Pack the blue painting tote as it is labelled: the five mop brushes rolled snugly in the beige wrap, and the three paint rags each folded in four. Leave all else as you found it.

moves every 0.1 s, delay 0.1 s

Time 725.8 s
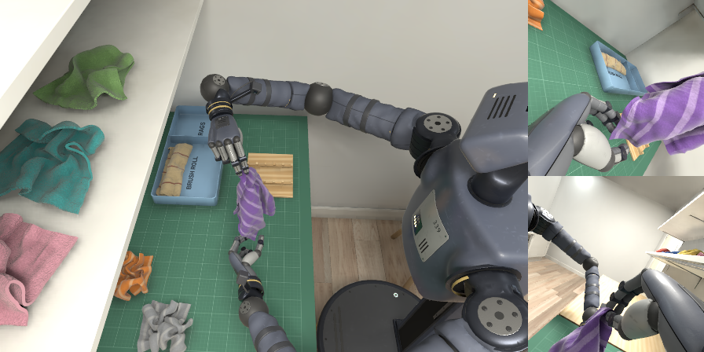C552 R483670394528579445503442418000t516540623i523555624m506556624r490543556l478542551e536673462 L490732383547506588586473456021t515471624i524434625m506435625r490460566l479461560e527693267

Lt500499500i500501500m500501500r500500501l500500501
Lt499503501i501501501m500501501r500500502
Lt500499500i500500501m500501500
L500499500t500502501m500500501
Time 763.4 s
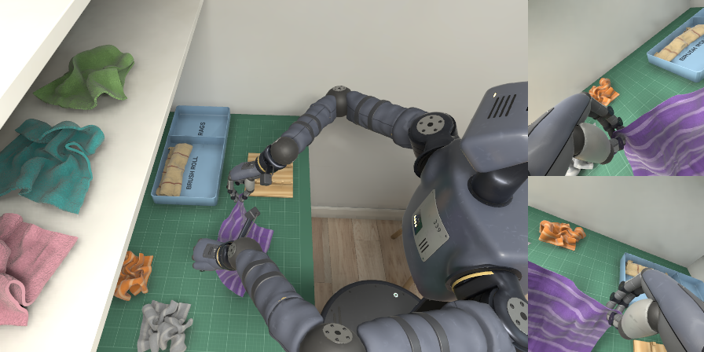C552 R478723411490598481405496530000t516542623i523555625m506554625r490543556l478542551e555688477 L463723363503598521595504469000t515459623i523446625m506445624r490457556l478458551e519640282

R485512505 L485512505e494514511
R485512505500500499500 L485512505499500499500
R485512505 L485512505
R485512505499500499500 L485512505
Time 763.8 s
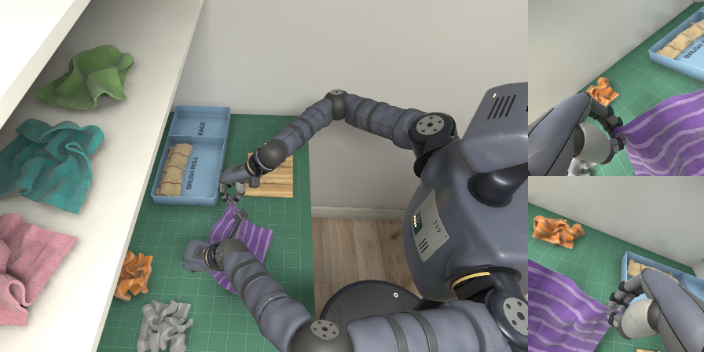C552 R472729413492598481405498530000t516542623i523555625m506554625r490543556l478542551e554690475 L457729365505598520595502469000t515459623i523446625m506445624r490457556l478458551e517647286

R485512504 L485512505500499499500e495520510
R485511504500500499500 L485511504e496524506
R486510505 L485511504e497524506
R486509504 L486509504e497523507
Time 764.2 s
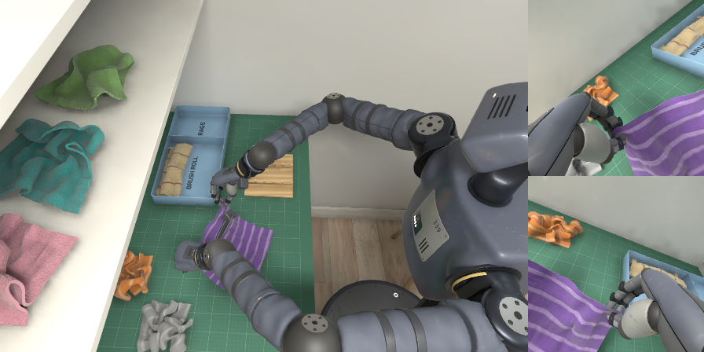C552 R465734415494598480405500530000t516542623i523555625m506554625r490543556l478542551e551692472 L450734367506598520595500470000t515459623i523446625m506445624r490457556l478458551e515655290

R487508504 L487508504e498519508
R487508504 L487508504
R487508504 L486508504
R486509504 L486509504
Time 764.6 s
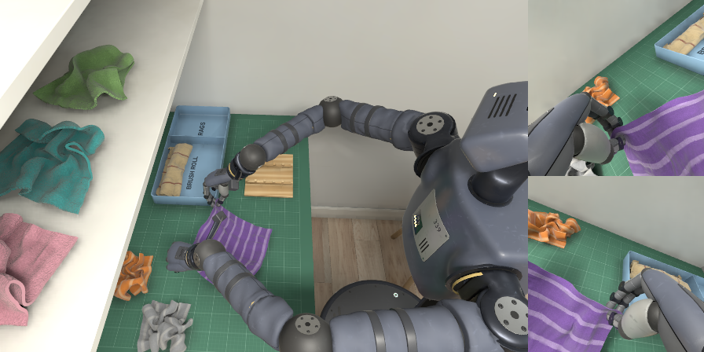C552 R459738417494598480405500530000t516542623i523555625m506554625r490543556l478542551e549692470 L444738369506598520595500470000t515459623i523446625m506445624r490457556l478458551e514664294

R486509505 L486509504500500500500
R488508504 L488508504
R493504502 L493505502
hold
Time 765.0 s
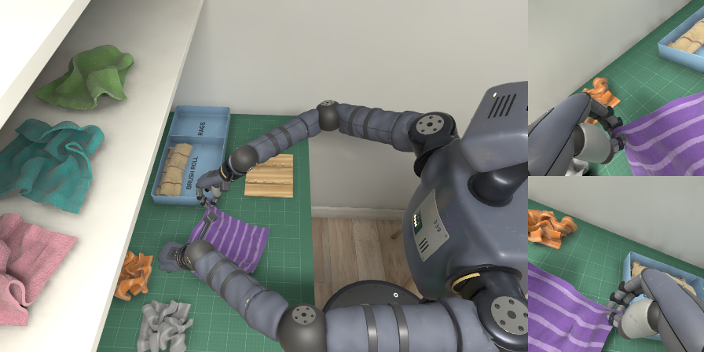C552 R453742419494598480405500530000t516542623i523555625m506554625r490543556l478542551e547694467 L439742371507598520595500470000t515459623i523446625m506445624r490457556l478458551e514670301

R500499500 L500499500
hold
hold
hold
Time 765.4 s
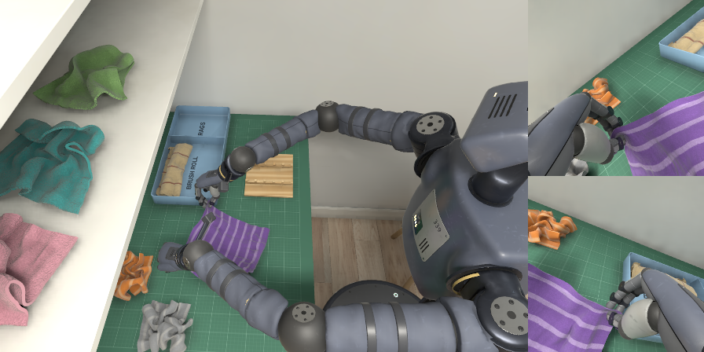C552 R453742419494598480405500530000t516542623i523555625m506554625r490543556l478542551e547694467 L438742371506598520595500470000t515459623i523446625m506445624r490457556l478458551e514671301

R500491500500500501500 L500491500500500501500
R500482499 L500482500
R501477500501500502500 L500477499501500502500
R501479500 L500478500
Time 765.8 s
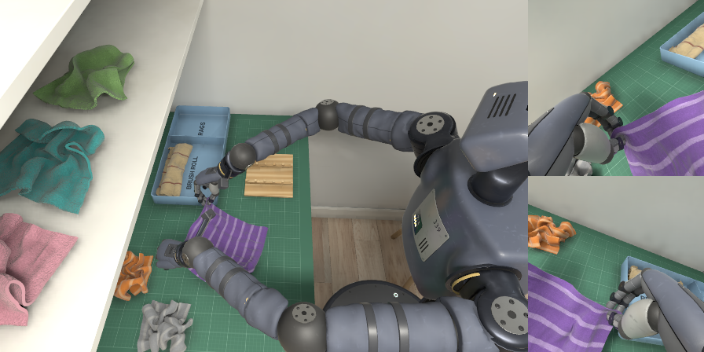C552 R452737419492598480405499530000t516542623i523555625m506554625r490543556l478542551e547693467 L438737371505598520595501470000t515459623i523446625m506445624r490457556l478458551e514669300

R500479500500500501500 L500479499501500501500e499484495
R499479500500500502500 L500479500500500501500
R500479501 L500479500500500502500
R501479500501500501500 L500479500501500502500
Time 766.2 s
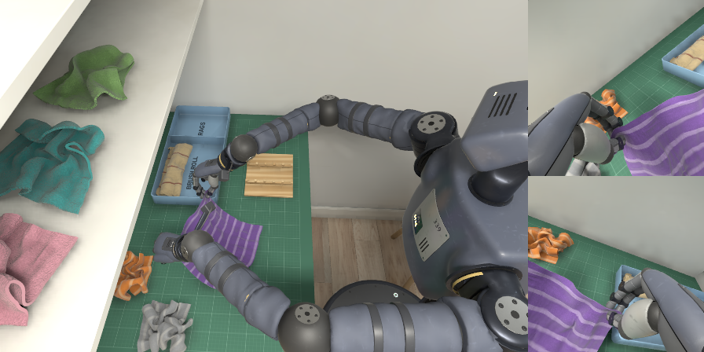C552 R452728419490598481405496530000t516542623i523555625m506554625r490543556l478542551e546689468 L438728371503598521595504470000t515459623i523446625m506445624r490457556l478458551e514662298

R500476500501500502500e497489503 L500477499501500502500
R499475499501500503500e498488504 L499475499501500502500
R500475500501500503500 L500475501501500502500
R500475500501500503500 L500475501501500503500
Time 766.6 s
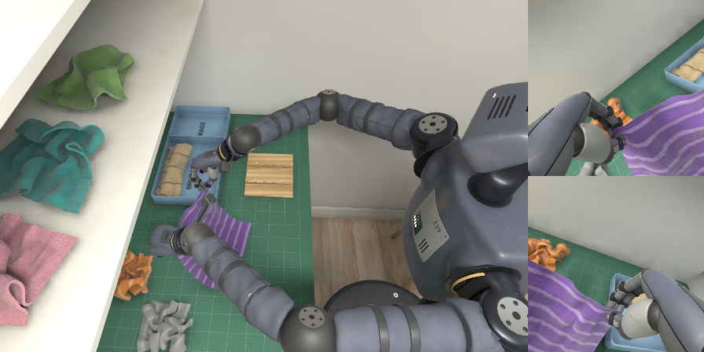C552 R452718419487598483405492530000t516542623i523555625m506554625r490543556l478542551e546685470 L437718371499598522595507470000t515459623i523446625m506445624r490457556l478458551e514657295

R500475501 L500475500501500503500e502484496
R499475500501500502500 L499475499501500503500
R499475500501500503500 L499475500501500503500
R499477500501500503500 L500477500
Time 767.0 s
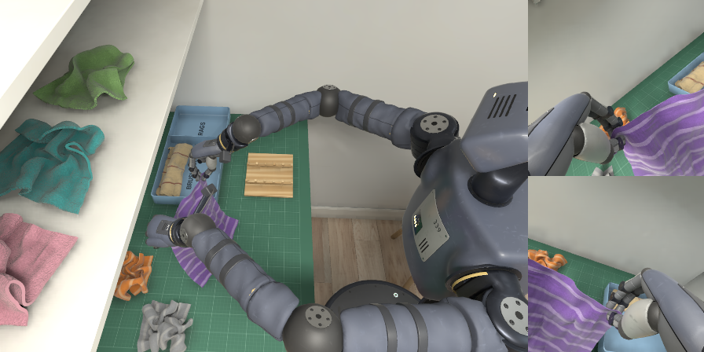C552 R452707419483597484405488530000t516542623i523555625m506554625r490543556l478542551e545681470 L437707371495597524595512470000t515459623i523446625m506445624r490457556l478458551e515651293

R500485500 L500485500500500501500
hold
L500500500
hold
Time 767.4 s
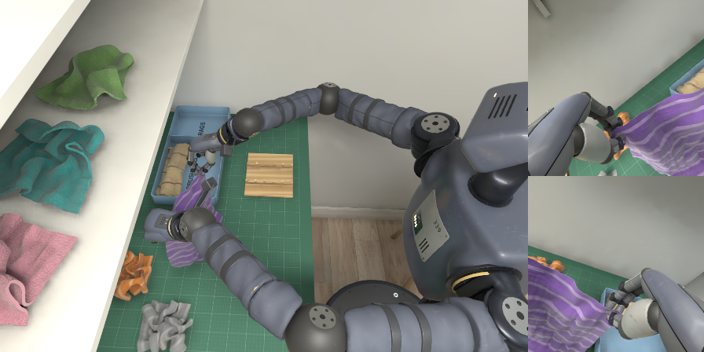C552 R452702419481597485405486530000t516542623i523555625m506554625r490543556l478542551e544679470 L437702371494597524594514470000t515459623i523446625m506445624r490457556l478458551e516648292

hold
hold
hold
hold
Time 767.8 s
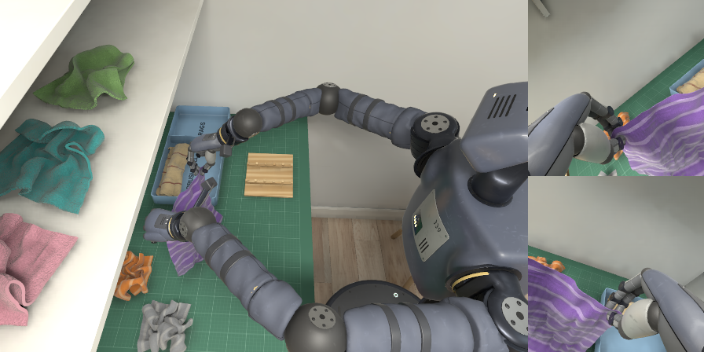C552 R452702419481597485405486530000t516542623i523555625m506554625r490543556l478542551e544679470 L437702371494597524594514470000t515459623i523446625m506445624r490457556l478458551e516648292

hold
hold
hold
hold
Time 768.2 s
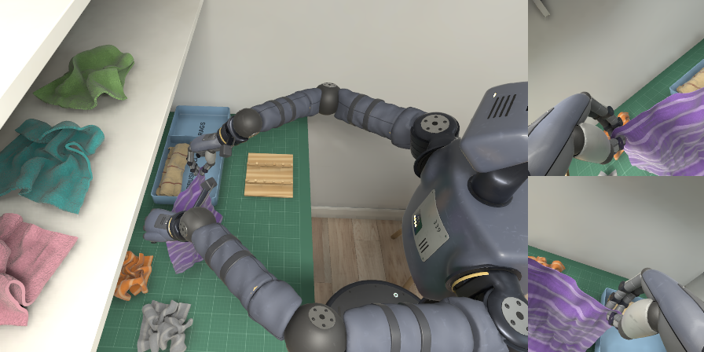C552 R452702419481597485405486530000t516542623i523555625m506554625r490543556l478542551e544679470 L437702371494597524594514470000t515459623i523446625m506445624r490457556l478458551e516648292

hold
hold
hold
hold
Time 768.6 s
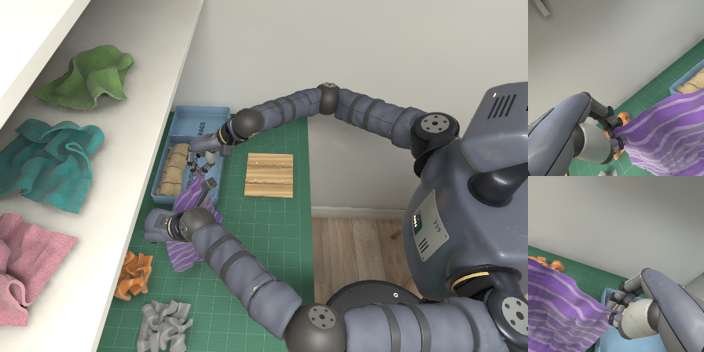C552 R452702419481597485405486530000t516542623i523555625m506554625r490543556l478542551e544679470 L437702371494597524594514470000t515459623i523446625m506445624r490457556l478458551e516648292

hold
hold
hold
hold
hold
